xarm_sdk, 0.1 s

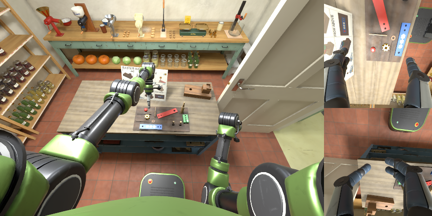R 409 -372 231, 0 0 -100, -20 98 0, 32, tips 0 -25 145, 12 24 146, -12 24 146. L 670 125 233, 0 0 -100, -100 0 0, 126, tips 0 75 145, 12 -74 147, -12 -74 147. Base. Camera 105 3 988, 54 3 -84, 6 -100 0
right.set_servo_cartesian([409.2, -372.1, 230.6, -179.9, -0.1, -168.7])
right.set_gripper_position(215)
right.move_thumb(0.0, -25.0, 145.3)
right.move_index(11.5, 24.0, 146.5)
right.move_middle(-11.5, 24.0, 146.5)
left.set_servo_cartesian([670.0, 125.0, 233.1, 179.8, 0.0, -90.0])
left.set_gripper_position(850)
left.move_thumb(0.0, 75.2, 145.4)
left.move_index(11.5, -74.1, 146.5)
left.move_middle(-11.5, -74.1, 146.5)
base.move(0.0, 0.0, 0.0)

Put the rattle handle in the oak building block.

right.set_servo_cartesian([409.1, -372.0, 230.5, -179.9, -0.1, -168.7])
right.set_gripper_position(214)
right.move_thumb(0.0, -24.8, 145.6)
right.move_index(11.5, 23.9, 147.1)
right.move_middle(-11.5, 23.9, 147.1)
left.set_servo_cartesian([670.1, 125.0, 233.1, 179.9, 0.0, -90.0])
base.move(0.1, -0.2, 0.1)
